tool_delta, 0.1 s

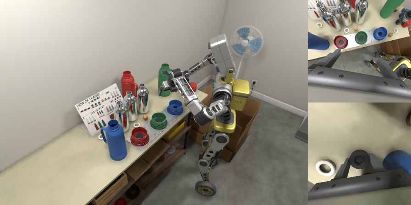R 315 1305 1747, -4 100 -1, -31 0 95, 57. L 92 826 1095, -16 91 39, 92 0 39, 110. Base. Camera 2106, 0 64 77, 100 0 0

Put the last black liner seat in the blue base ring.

R500500488500500500490 B500500500
